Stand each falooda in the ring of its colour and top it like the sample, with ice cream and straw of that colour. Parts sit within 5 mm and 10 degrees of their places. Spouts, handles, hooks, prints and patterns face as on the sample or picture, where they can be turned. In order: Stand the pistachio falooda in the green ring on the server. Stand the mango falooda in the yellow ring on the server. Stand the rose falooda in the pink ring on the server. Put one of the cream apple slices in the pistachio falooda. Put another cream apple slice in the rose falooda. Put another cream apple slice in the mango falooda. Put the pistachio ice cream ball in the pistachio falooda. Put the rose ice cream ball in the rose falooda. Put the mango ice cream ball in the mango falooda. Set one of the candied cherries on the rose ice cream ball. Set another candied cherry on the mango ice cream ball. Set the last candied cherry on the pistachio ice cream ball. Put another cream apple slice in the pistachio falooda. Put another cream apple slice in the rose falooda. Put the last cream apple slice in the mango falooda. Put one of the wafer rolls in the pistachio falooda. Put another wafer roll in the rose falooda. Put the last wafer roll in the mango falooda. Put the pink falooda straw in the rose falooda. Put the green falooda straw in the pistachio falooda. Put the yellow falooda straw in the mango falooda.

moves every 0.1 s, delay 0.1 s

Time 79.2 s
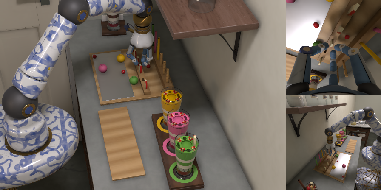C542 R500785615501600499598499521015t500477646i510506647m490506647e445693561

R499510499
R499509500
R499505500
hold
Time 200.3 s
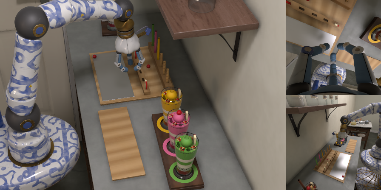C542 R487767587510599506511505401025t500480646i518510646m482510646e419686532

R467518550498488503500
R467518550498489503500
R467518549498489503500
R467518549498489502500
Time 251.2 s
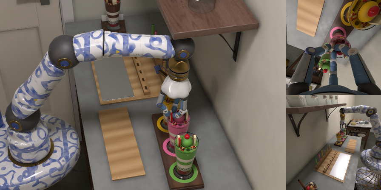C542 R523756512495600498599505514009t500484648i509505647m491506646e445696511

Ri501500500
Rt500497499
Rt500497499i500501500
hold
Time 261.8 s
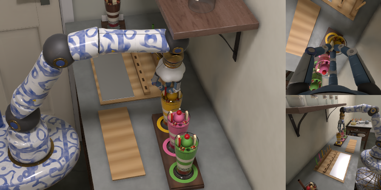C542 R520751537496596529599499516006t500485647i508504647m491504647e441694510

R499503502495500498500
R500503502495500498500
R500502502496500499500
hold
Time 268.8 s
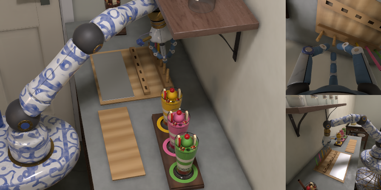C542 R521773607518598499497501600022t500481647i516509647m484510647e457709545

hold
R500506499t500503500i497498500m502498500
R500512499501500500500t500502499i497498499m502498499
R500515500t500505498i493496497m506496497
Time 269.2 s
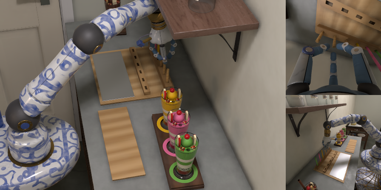C542 R521775606518598500498501600020t500482647i515509647m484509647e457709545

R500514500t500501500i499499500m501500500
R500512500t500503499i496498498m503498499
R500509500t500505498i494497497m505497497
R499505499t500499500i501500500m499501500
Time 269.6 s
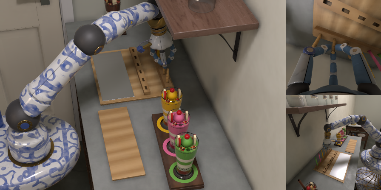C542 R521781606518598500498500600012t500485645i511506645m487507645e458709544

Rt500501500i498499500m502499500
Rt500502500i496498499m504498499
Rt500504499i495497498m505497498
Rt500504499i495497498m505497498
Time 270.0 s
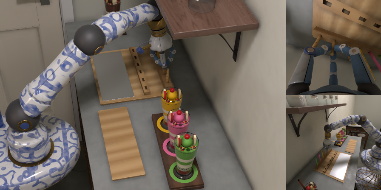C542 R521781606518598500498500600008t500487645i509505645m489506645e458709544

R500500500t500504499i495497498m505497498
R500501500
Rt500504498
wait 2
R500492500
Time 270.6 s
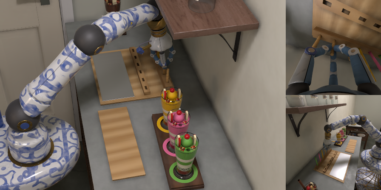C542 R521782606518598500498500600006t500488645i508505645m490506645e458709544

R500483500
R500479500
R499480499
R495483491500500499500
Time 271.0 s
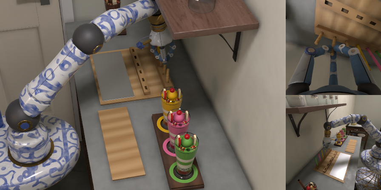C542 R521775606518598500498500600006t500488645i508505645m490506645e457709544

R490486481
R483484468
R479481457
R477478449
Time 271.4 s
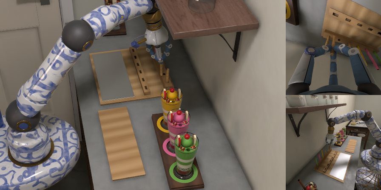C542 R516768596519598501498500600006t500488645i508505645m490506645e450701537

R478477446499500501500
R482477443
R486476442499500502500
R492476442
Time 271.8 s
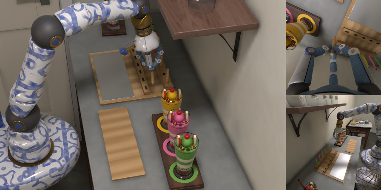C542 R507758572519598501498500600006t500488645i508505645m490506645e431689525

R497476441498500502500
R502476441
R506476441
R509476440499501500500
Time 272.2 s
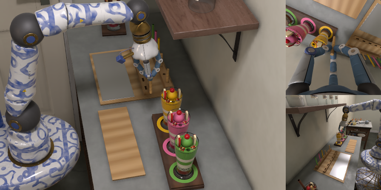C542 R506748549518598499497501600006t500488645i508505645m490506645e418685522

R510477440
R511478441499500499500
R512480441499500498500
R514481442500500498500
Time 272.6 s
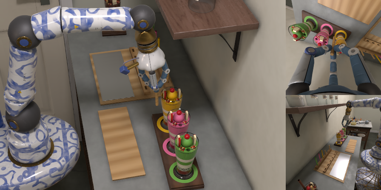C542 R510737520518598499498502600006t500488645i508505645m490506645e417685518

R517483442500500498500
R523488445499500498500e524509475
R528492450499500497500e530513472
R534500456
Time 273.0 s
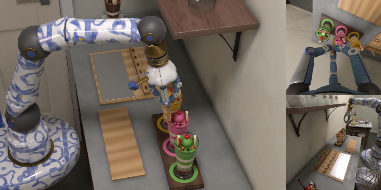C542 R518730495521598499498502600006t500488645i508505645m490506645e426688510

R537508464499500501500
R530518477498500506500
R519526489498501508500
R509525497498501505500
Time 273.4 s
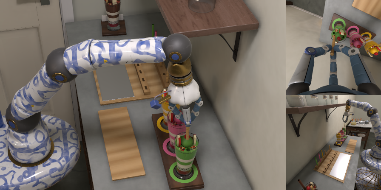C542 R532736481516599498498503600006t500488645i508505645m490506645e444698499

R503520500499500502500
R499512501
R500506501
R500502500
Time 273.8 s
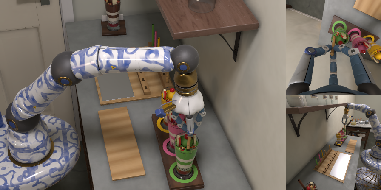C542 R533743481512599497498504600006t500488645i508505645m490506645e448701499

hold
R500500500
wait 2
R500501500
R500502501
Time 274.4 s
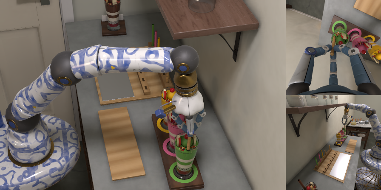C542 R533744481512599497498504600006t500488645i508505645m490506645e447701499

R500503501
R500504500
R500504500
R500503500
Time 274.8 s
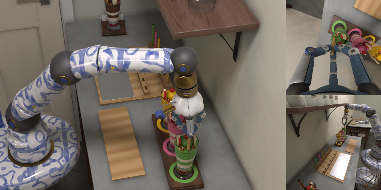C542 R533745481512599497498504600006t500488645i508505645m490506645e447701499

R500502500
hold
hold
hold
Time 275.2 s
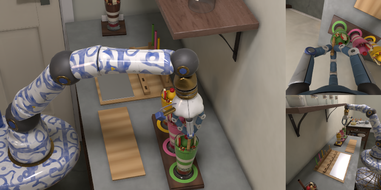C542 R533746481512599497498504600006t500488645i508505645m490506645e447700499

hold
R500504500
R500508500
R500510500
R500511500
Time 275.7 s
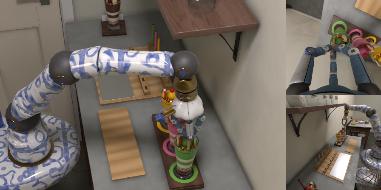C542 R533749481512599497498504600006t500488645i508505645m490506645e446700499

R500511500
R500509500
hold
hold
